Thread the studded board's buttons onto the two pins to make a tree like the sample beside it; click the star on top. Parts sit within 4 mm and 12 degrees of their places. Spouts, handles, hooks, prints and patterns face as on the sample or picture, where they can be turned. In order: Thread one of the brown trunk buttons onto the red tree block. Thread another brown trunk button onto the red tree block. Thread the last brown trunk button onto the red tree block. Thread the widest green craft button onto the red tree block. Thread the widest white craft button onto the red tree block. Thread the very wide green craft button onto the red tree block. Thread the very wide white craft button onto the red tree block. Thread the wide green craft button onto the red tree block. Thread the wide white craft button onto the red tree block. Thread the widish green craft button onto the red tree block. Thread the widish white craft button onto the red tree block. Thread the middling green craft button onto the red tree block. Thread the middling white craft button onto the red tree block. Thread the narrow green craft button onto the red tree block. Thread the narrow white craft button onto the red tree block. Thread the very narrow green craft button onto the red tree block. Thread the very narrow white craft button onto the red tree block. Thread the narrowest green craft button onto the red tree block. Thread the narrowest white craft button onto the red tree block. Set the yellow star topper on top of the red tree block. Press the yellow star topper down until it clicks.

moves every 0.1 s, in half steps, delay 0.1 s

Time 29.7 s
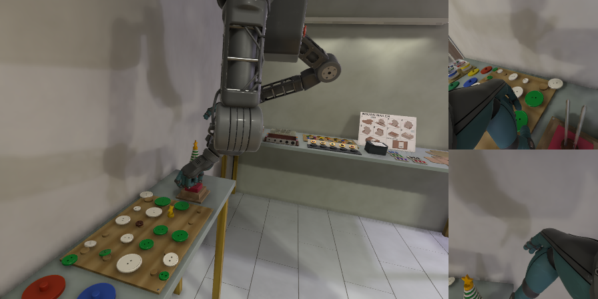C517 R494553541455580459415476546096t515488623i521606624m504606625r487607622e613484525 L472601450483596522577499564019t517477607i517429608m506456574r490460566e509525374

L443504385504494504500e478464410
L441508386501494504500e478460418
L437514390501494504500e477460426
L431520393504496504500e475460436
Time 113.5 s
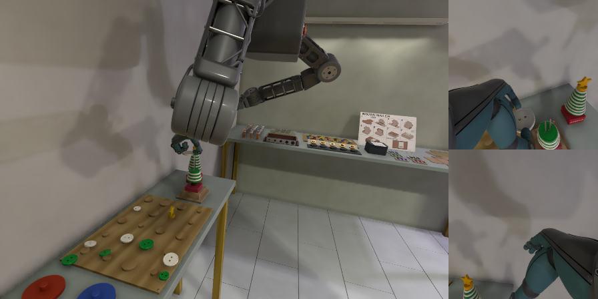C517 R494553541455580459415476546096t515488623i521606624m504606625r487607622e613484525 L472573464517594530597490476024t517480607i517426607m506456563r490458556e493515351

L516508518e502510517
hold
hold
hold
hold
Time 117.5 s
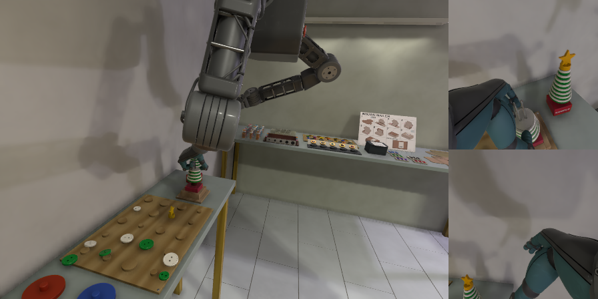C517 R494553541455580459415476546096t515488623i521606624m504606625r487607622e613484525 L476593472520593532595490471030t516484607i516422608m506457573r490460565e496521362

L484484434499498501500
L478488407499494501500e496456423
L474496387500490503500e498446413
L471504381500488503500e503442417
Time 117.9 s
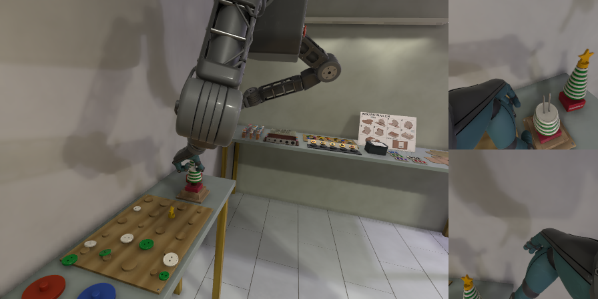C517 R494553541456580459415476546096t515488623i521606624m504606625r487607622e613484525 L472589457518593532596491473030t516484607i516422608m506457574r490460566e495515351

L473512382498486504500e509442425
L473516382500484506500e512442436
L473522382500482506500e513444443
L474524381498482504500e513448451
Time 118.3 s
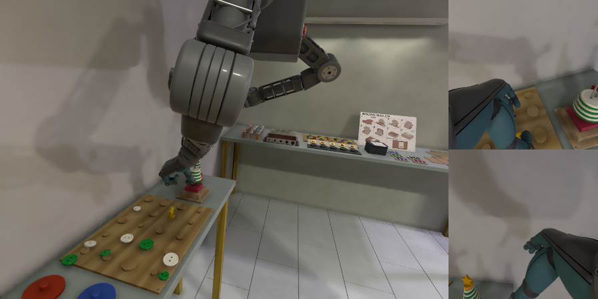C517 R494553541456580459415476546096t515488623i521606624m504606625r487607622e613484525 L466592433511593534598494483030t516484607i516422608m506457574r490460566e496503335

L473526385498482504500e512452460
L473530385500482506500e510458467
L473534385498484507500
L473536385497484505500
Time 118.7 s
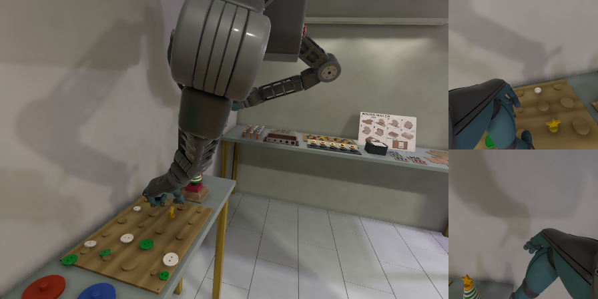C517 R494553541455580459415476546096t515488623i521606624m504606625r487607622e613484525 L460597409504594534600497496030t516484607i516422608m506457574r490460566e498493326

L472538388498486504500
L473542395500488503500e509488492
L479544419500492503500e506502500
L484540450
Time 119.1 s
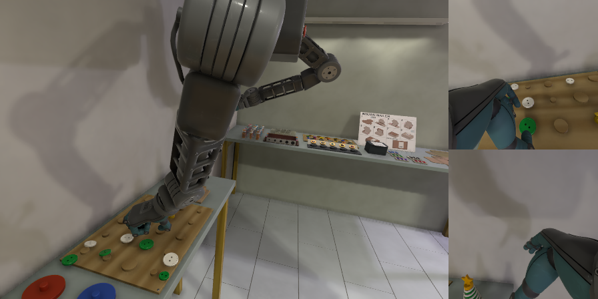C517 R494553541456580459415476546096t515488623i521606624m504606625r487607622e613484525 L454605387499594534600500504030t516484607i516422608m506457574r490460566e501488323

L494526478
L499510493500498500500
L499500499
hold
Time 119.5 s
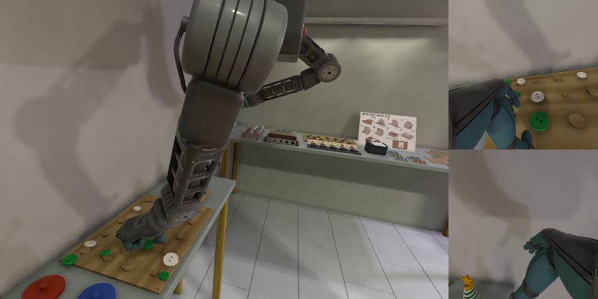C517 R494553541455580459415476546096t515488623i521606624m504606625r487607622e613484525 L453610382498594534600501506030t516484607i516422608m506457574r490460566e502490324

L498500504
L499506520
L498514534
L499528541
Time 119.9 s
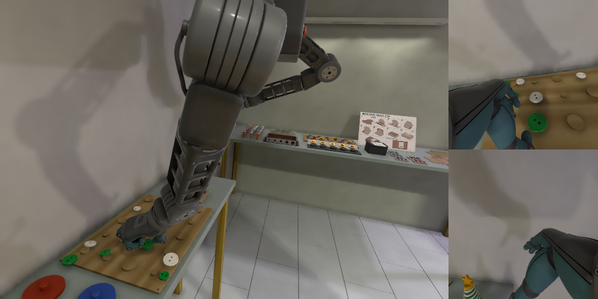C517 R494553541455580459415476546096t515488623i521606624m504606625r487607622e613484525 L453610384497594534600501506030t516484607i516422608m506457574r490460566e502491324

L500536533
L500534521
L501524507
L500512500
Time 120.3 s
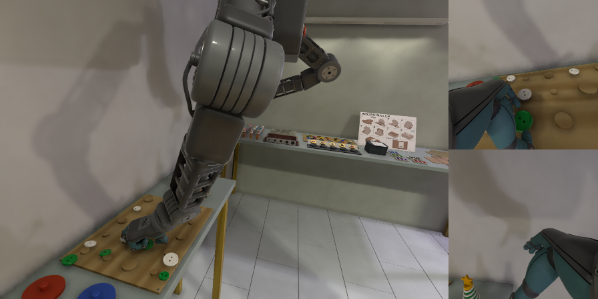C517 R494553541455580459415476546096t515488623i521606624m504606625r487607622e613484525 L453617390498594534600501506030t516484607i516422608m506457574r490460566e503498330

hold
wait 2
Lt500495499i500506500
L500502497t501492500i500505500
Lt500496499i500503499m500500499
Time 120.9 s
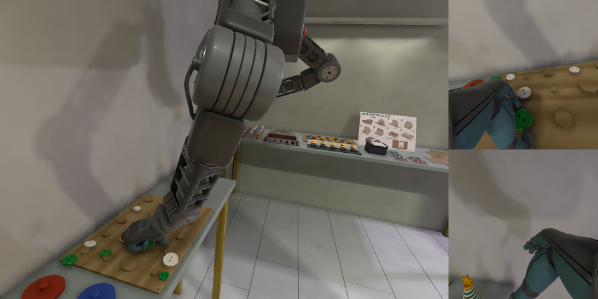C517 R494553541455580459415476546096t515488623i521606624m504606625r487607622e613484525 L452618390497594534600501506028t516483607i516423608m506457574r490460566e504500331

Lt501498500i501504500m500499500
Lt500502500i500502500
L500498500t500497499i501505499m500500498r500500498
L500492500t500492498i501508497m500500497r500500497
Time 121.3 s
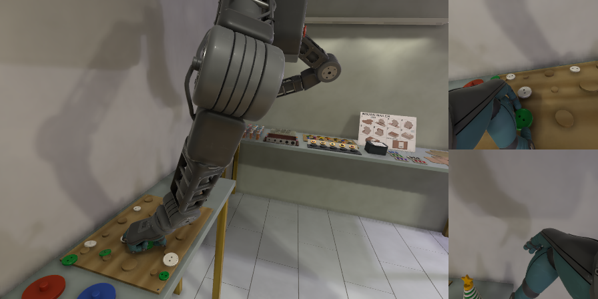C517 R494553541455580459415476546096t515488623i521606624m504606625r487607622e613484525 L452618390497594534600501506022t517479607i517427607m506456574r490460566e504500331

L500482500t500491498i501508497m500500497r500500497
L500466500t501490498i502510497m500500497r500500497
L500458500t501489497m500500497r500500497
L500470500m500500497
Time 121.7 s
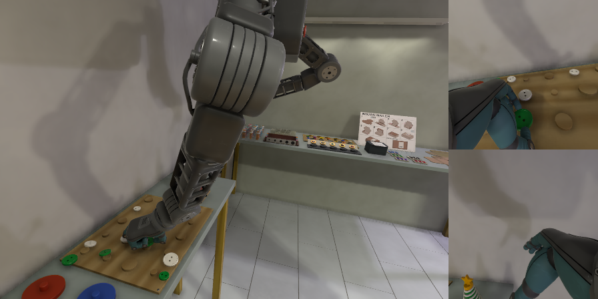C517 R494553541455580459415476546096t515488623i521606624m504606625r487607622e613484525 L453615390497594534600501506021t516479607i517429607m506456570r490460562e503497329

L500488500m500500497r500499497
Lm500500497
hold
Li501511496m500500497r500499498
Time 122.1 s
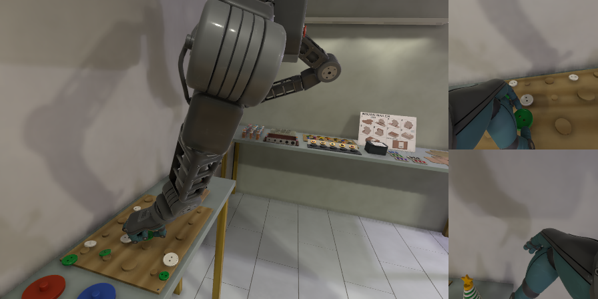C517 R494553541455580459415476546096t515488623i521606624m504606625r487607622e613484525 L453611390498594534600501506021t517478607i518429608m506456567r490459559e502494326

hold
L501486504
L504462510500498500500m500499499r500499499
L508436527500492500500e484466479
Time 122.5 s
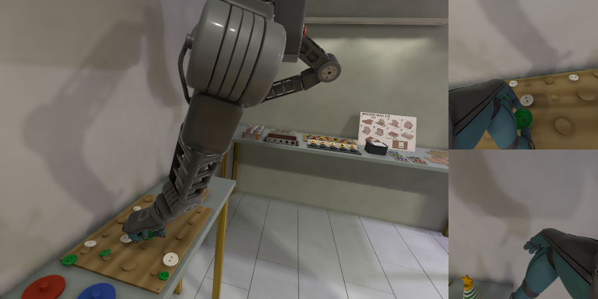C517 R494553541455580459415476546096t515488623i521606624m504606625r487607622e613484525 L453610390497594534600501506021t517478607i517429608m506456564r490458557e502494326

L518418553500486500500
L527416578501480501500
L533424591501474501500
L535436600501470501500
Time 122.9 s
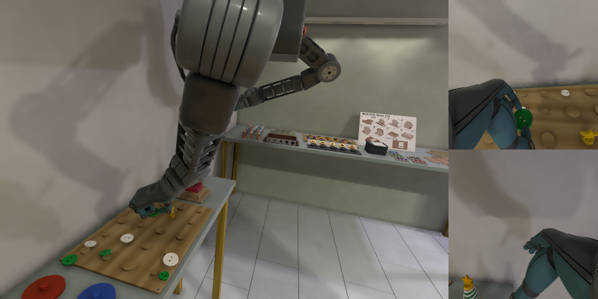C517 R494553541455580459415476546096t515488623i521606624m504606625r487607622e613484525 L456595400494594533599501515021t517478607i517429608m506455563r490457556e501489323

L537444604501470501500e542568551
L538452606501470501500e549580567
L536456607501468501500e556586587
L536462610500468500500e561586604
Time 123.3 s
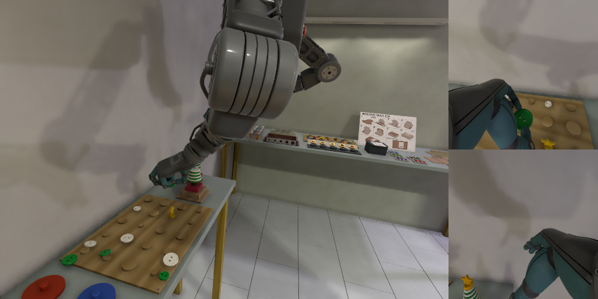C517 R494553541455580459415476546096t515488623i521606624m504606625r487607622e613484525 L463583420486594532593502536021t517478607i517429608m506455563r490457556e510501332

L538466611501468501500e560578618
L539472613500470503500e555568631
L540476614500472503500e549556636
L539482616500474500500e540542635
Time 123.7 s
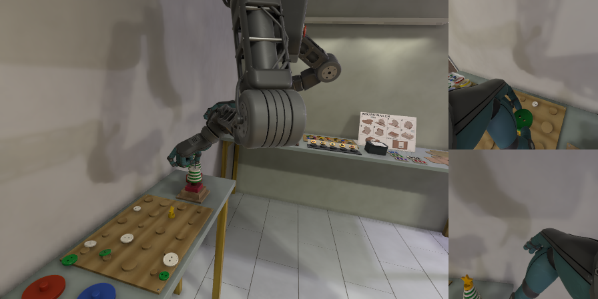C517 R494553541456580459415476546096t515488623i521606624m504606625r487607622e613484525 L471576442478593528583503556021t517478607i517429608m506455563r490457556e522518355

L536490610501478499500e531528628
L530500591501486501500e520516603
L522508561501494501500
L511510530
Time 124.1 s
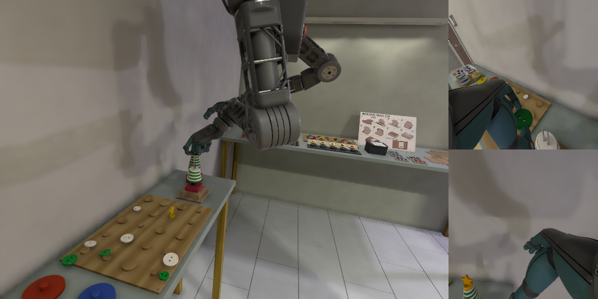C517 R494553541455580459415476546096t515488623i521606624m504606625r487607622e613484525 L478573464473593525573503568021t517478607i517429608m506455563r490457556e529524381

L502506511
L500502503
hold
hold
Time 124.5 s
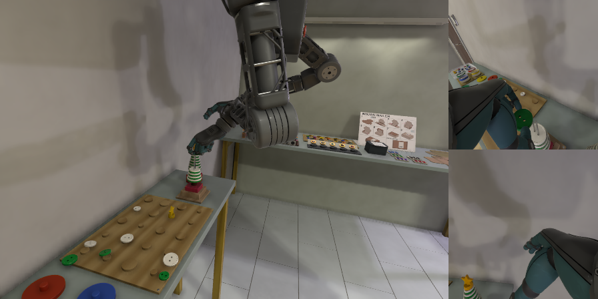C517 R494553541455580459415476546096t515488623i521606624m504606625r487607622e613484525 L480575468473593525573503569021t517478607i517429608m506455563r490457556e529525385

L487506512505504493500
L475512523508508488500
L476514521
L491512511
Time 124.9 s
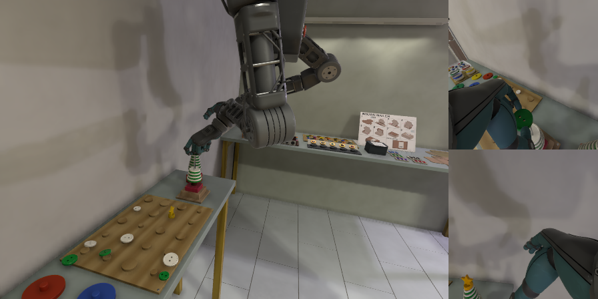C517 R494553541455580459415476546096t515488623i521606624m504606625r487607622e613484525 L477576471477593528574498567021t517478607i517429608m506455563r490457556e528525386

L498510504
L497508500
L500510500
L500508500
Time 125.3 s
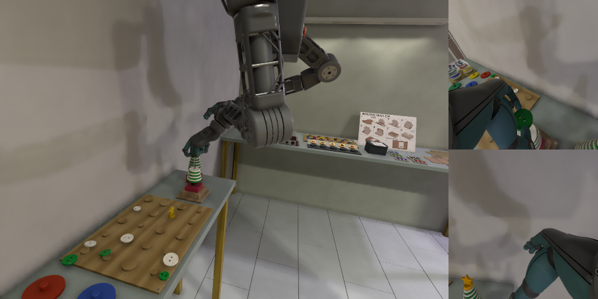C517 R494553541455580459415476546096t515488623i521606624m504606625r487607622e613484525 L476578472479593529575496566021t517478607i517429608m506455563r490457556e527525387

L500504500
hold
hold
hold
L500514500
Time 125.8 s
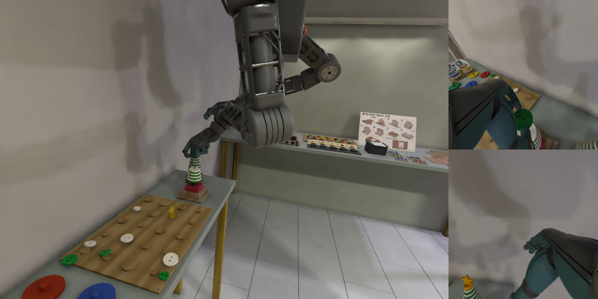C517 R494553541455580459415476546096t515488623i521606624m504606625r487607622e613484525 L476579472479593529575496566021t517478607i517429608m506455563r490457556e527525387

L500528500
L500546500
L500554500e487502506
L500550500
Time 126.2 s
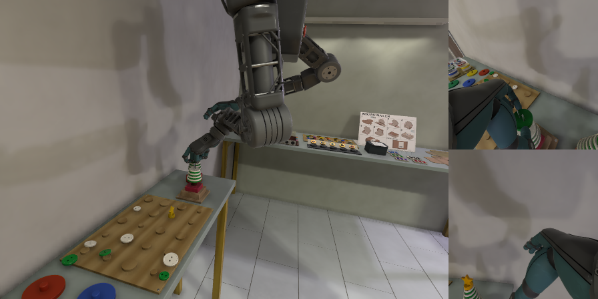C517 R494553541455580459415476546096t515488623i521606624m504606625r487607622e613484525 L476586472479593529575496566021t517478607i517429608m506455563r490457556e527525388

L500532500
L500516500
hold
hold
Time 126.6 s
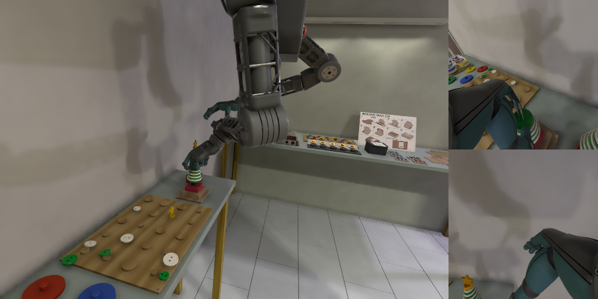C517 R494553541455580459415476546096t515488623i521606624m504606625r487607622e613484525 L476592472479593529575496566021t517478607i517429608m506455563r490457556e525526389

hold
Lt501494498i501505498
Lt500499500i500501500
L500498500t500502500i500498500
Lt498504500i499496500
Lt498507501i499493500m500501503r500501502
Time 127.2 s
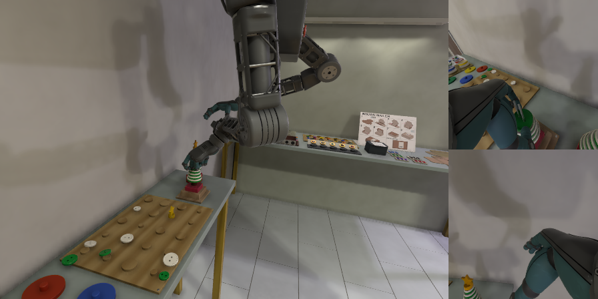C517 R494553541455580459415476546096t515488623i521606624m504606625r487607622e613484525 L476592472479593529575496566022t517479607i517428608m506455563r490457556e525526389

Lt499505500m500501507r500501505
Lt500502500m500502507r500501505
Lm500500506r500501506
L505494490m500500504r500501505
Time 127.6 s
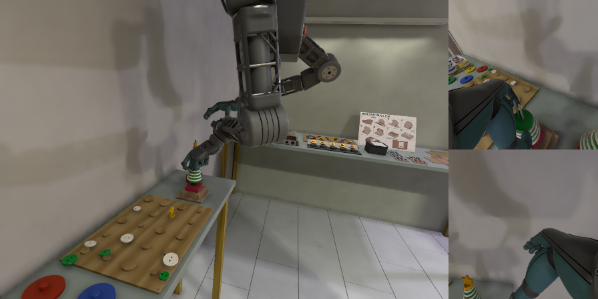C517 R494553541455580459415476546096t515488623i521606624m504606625r487607622e613484525 L476592472479593529575496566031t516485607i516421608m506457569r490458560e525526389

L513486475m500500503r500501504
L517484444m500500502
L519488408499502499500
L517496381e509476384
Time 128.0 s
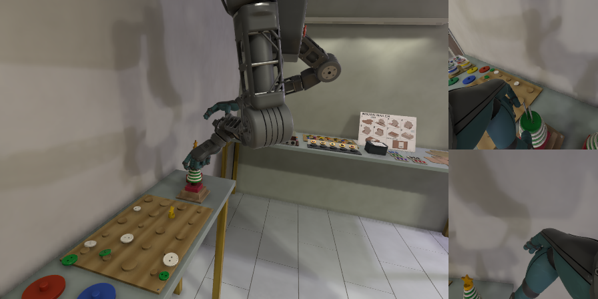C517 R494553541456580459415476546096t515488623i521606624m504606625r487607622e613484525 L478590467479593529575496566030t516484607i516421608m506457573r490460565e527525383

L512504369499502499500e501466378
L506512369499502499500e495458384
L505516367497502497500e492450389
L503520368496502498500e486446397
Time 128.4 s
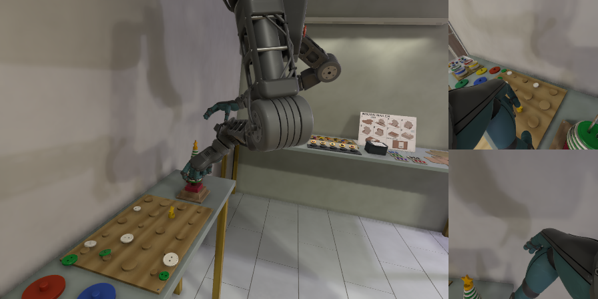C517 R494553541456580459415476546096t515488623i521606624m504606625r487607622e613484525 L480589445480594529576496565030t516484607i516421608m506457574r490460566e528518359

L500524368496502498500e480440405
L500528368497502497500e475436412
L498530368497502497500e472436420
L497532371496502498500e469438432
